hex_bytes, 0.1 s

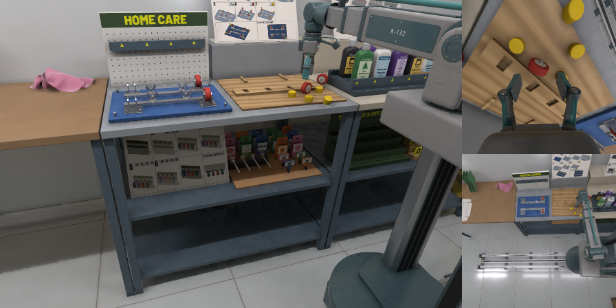R 313 313 1230, 0 100 0, -41 0 -91, 65. Base. Camera 1202, 1 49 87, 100 -1 0

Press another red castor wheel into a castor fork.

7FF80180B800800800530800800800
